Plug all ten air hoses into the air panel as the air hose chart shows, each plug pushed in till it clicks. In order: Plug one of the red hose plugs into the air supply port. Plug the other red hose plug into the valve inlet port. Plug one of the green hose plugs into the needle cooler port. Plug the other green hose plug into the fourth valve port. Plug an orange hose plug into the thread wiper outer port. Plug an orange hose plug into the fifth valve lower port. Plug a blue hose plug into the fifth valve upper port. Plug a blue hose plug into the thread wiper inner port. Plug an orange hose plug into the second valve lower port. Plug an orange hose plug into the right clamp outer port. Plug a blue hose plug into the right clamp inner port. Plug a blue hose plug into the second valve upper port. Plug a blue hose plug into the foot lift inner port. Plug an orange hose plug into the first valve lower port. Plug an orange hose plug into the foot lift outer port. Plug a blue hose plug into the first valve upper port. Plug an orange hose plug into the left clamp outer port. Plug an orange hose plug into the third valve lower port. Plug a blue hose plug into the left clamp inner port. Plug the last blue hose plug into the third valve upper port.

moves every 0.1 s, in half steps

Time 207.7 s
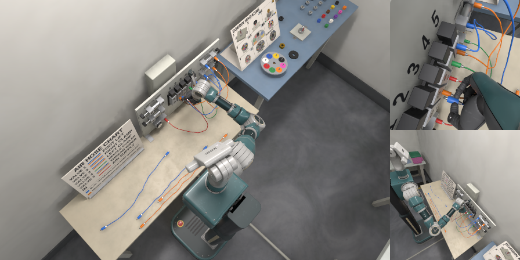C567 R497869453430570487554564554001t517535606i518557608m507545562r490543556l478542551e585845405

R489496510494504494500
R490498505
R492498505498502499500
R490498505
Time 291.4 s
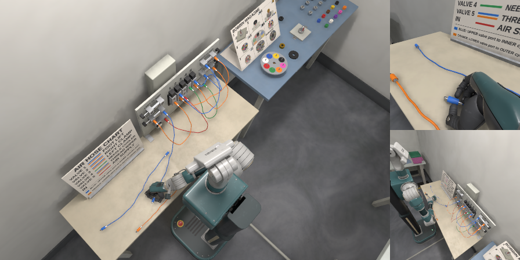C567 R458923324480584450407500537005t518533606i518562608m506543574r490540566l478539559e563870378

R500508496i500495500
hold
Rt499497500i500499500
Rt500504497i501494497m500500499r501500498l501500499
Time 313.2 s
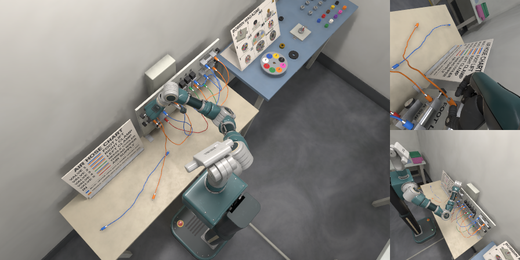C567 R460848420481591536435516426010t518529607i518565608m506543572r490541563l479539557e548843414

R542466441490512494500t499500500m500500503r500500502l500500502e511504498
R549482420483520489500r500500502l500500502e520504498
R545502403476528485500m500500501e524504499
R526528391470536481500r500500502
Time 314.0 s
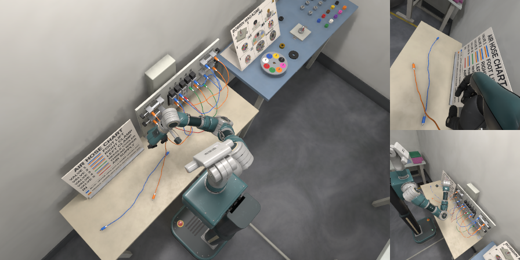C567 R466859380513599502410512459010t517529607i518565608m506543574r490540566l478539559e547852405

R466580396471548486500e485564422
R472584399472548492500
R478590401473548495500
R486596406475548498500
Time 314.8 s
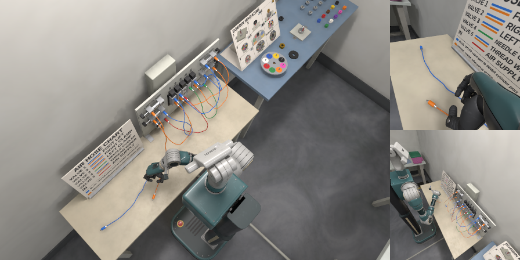C567 R461898342500591458402508517010t517529607i518565608m506543574r490540566l478539560e562874368

R500610448477534521500
R498588466482526517500
R497560482488518511500
R499532494496508507500
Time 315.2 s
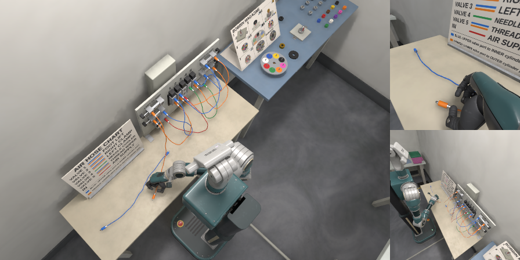C567 R460914335484585449405502532010t517529607i518565608m506543574r490540566l478539560e573874354

hold
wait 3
R498500499
hold
R497500501
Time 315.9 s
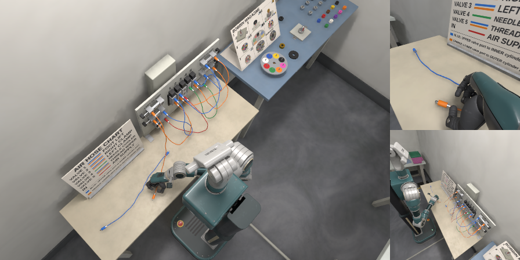C567 R460915335484585449405501532010t517529607i518565608m506543574r490540566l478539560e574874353

R498500499
hold
hold
R497512486
R493526474
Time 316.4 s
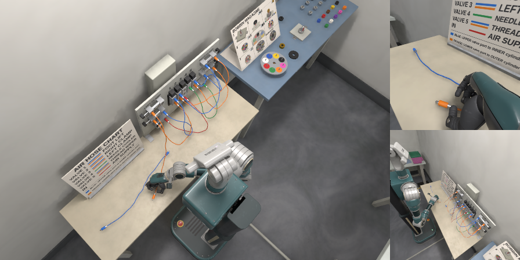C567 R460916334484585449405501532010t517529607i518565608m506543574r490540566l478539560e573874353

R490534468
R490532470499502502500
R494532480e493500496
R498530489500500500500e495500516
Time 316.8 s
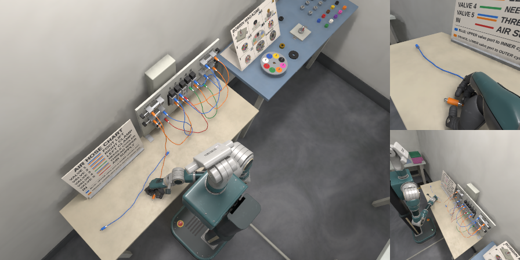C567 R458923329483584449405500532010t517529607i518565608m506543574r490540566l478539560e572875349

R498520499e496500521
Re499500509
R501508498
hold
hold
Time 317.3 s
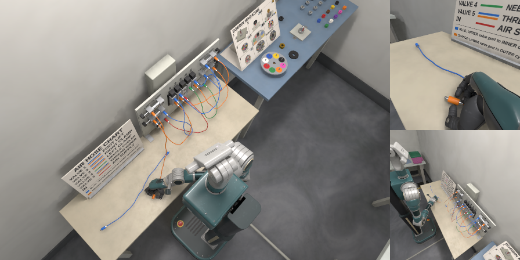C567 R458924329483584449405500532010t518529606i518564607m506543574r490540566l478539560e571875352

R499506497t499503500i500498500
R500506496t499505500i500496500
hold
Ri500496501
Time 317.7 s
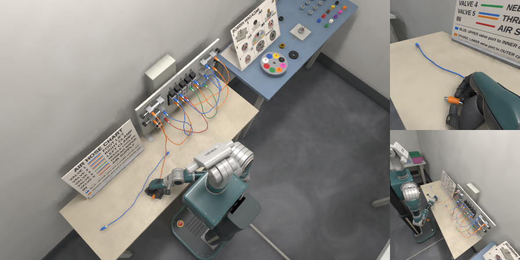C567 R458924328483584449405500532004t518533606i518561607m506543574r490540566l478539560e571875351

Ri500496501
Rt499502500i500496500
Rt499499500i500498500
R502506497t500504498i501495498m500500499r500501499l501501499
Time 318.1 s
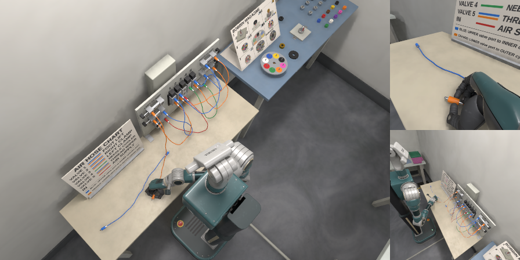C567 R458924328483584449405500532002t518534606i518559608m506543574r490540566l478539560e571875351

R501502498t501510495i502490495m500500497r500500497l501500497
R503494499t502514493i503486492
R502480504t502514493m500500497r500500497l501500497
R501464510498502499500t501510495i502491495m500500497r500500497l501500497
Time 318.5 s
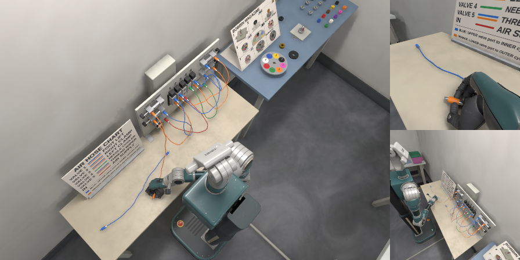C567 R458921329483584449405501532000t518535606i519557607m506543570r490540562l479539556e571875351

R496452526496504500500t500506498i501495498m500500497r500500497
R492448547491508499500m500500497r500500497l500500498
R497446576484514499500m500500497r500500497l500500498
R509444598476518497500i501494497m500500497l500500498
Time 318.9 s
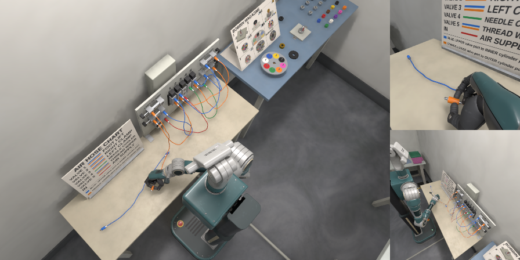C567 R457910341480580443408504539000t517535606i519557608m507543567r491540559l479539554e572874357

R532440606473524495500
R552432604471526493500m500501497r499501498l500501499
R568430598470528491500t501507496i501493496l500501499
R572430595470532488500t502509495i502491495
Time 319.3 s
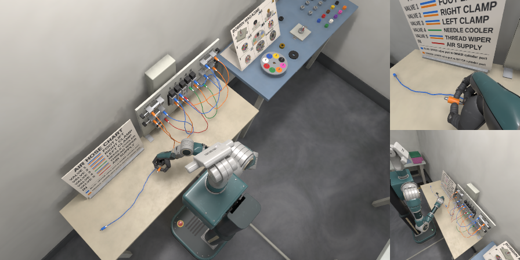C567 R468896362472568433418519554001t517535606i518557607m507544563r490540557l479540552e581869367

R575434595469534485500t502510494i502490494m500501499r500502499l500501499
R577438596472536485500t502512494i502489494
R578440597474540481500t502513493i502488493l500501499
R578442597478544479500i502487492r500502499l500501499
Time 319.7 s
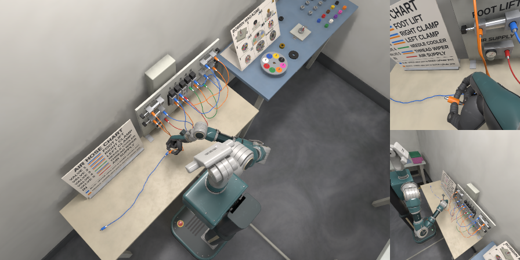C567 R483883383460559430439540568001t518535606i518557607m507545563r490542556l478541551e594861374

R580444598481546478500t502514492i503486492
R581446596483548478500
R581448596487552475500
R580452598490556475500
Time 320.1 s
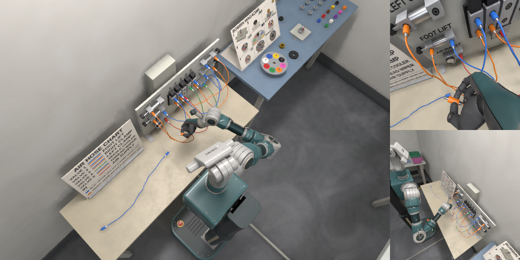C567 R499872404446559440473555579001t518535606i519557607m507545563r490544556l478542550e604852378

R578456601494558475500e522472514
R574460604496558476500
R566470608499560478500
R554484612500560481500
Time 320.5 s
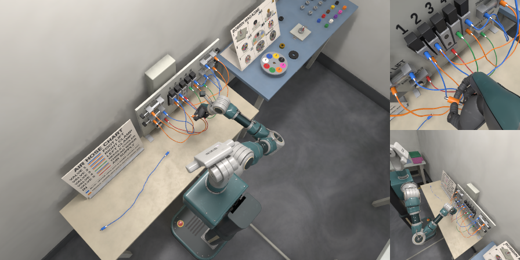C567 R513865427435567464515558580001t518535606i519557607m507545563r490544556l478542550e607847382

R532506615502560482500
R508530614503560483500
R481552604504554486500
R462564590505548489500
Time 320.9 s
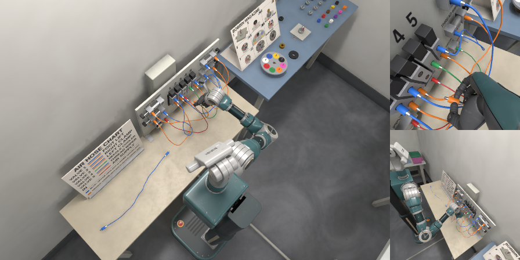C567 R513872450434574490549554569001t518535606i519557607m507545563r490544556l478542550e600847391

R452558572505536492500
R454542554503522495500
R467522534502512497500
R481506519
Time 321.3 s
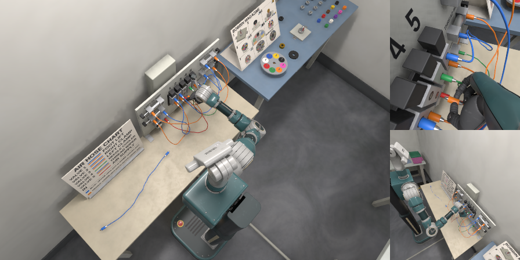C567 R505880461436576501561551561001t518535606i519557607m507545563r490544556l478542550e587851397

hold
R496498500
hold
hold
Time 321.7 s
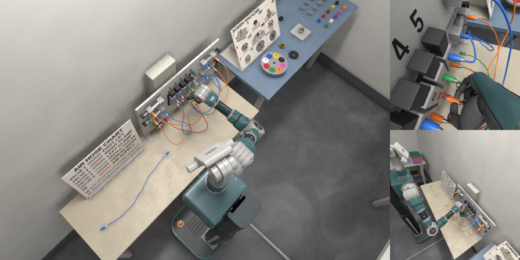C567 R504879461436577501561550561001t518535606i519557607m507545563r490544556l478542550e585851398

hold
hold
hold
Rt501514493i503487493
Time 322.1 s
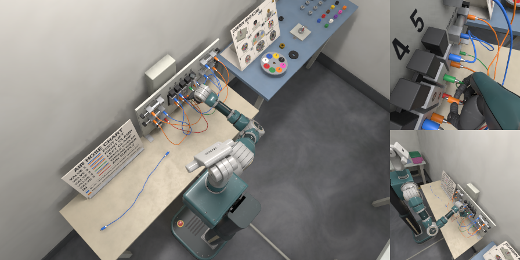C567 R504880461436577501561550561001t518535606i519557607m507545563r490544556l478542550e585851398

Rt501509496i502491496
R498498499495498504500t500506497i501493497m500500499
R497498501486498508500
R495498504479498510500t501507497
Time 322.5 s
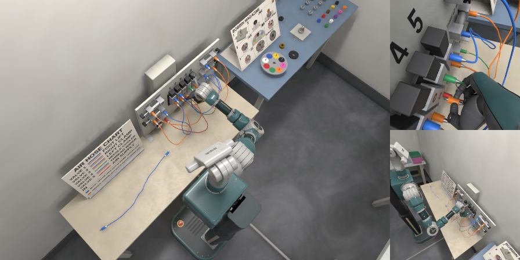C567 R504879461433574496559556558001t517535606i518557608m507545562r490544556l478542550e585851398

R495500504476498511500
R496500502483498508500
R498498499t501509496i502492496m500500501
Rt501507497i502493497
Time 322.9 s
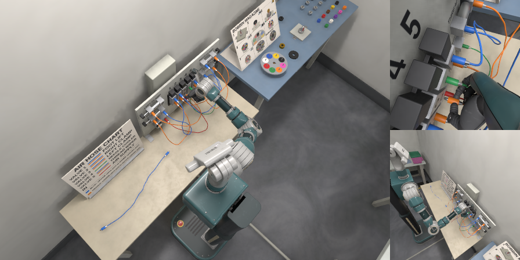C567 R503879462430570488556564553001t518535606i519557608m507545562r490544556l478542550e582851399

R499498497500500500500
Ri501493496
R499498497
hold
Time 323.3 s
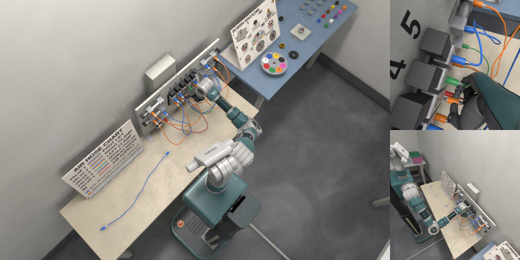C567 R503879462430570488556564553001t518535606i520557608m507545563r490544556l478542550e582851400

hold
R497498501498506499500
R493498503496512495500
R490498505498512496500
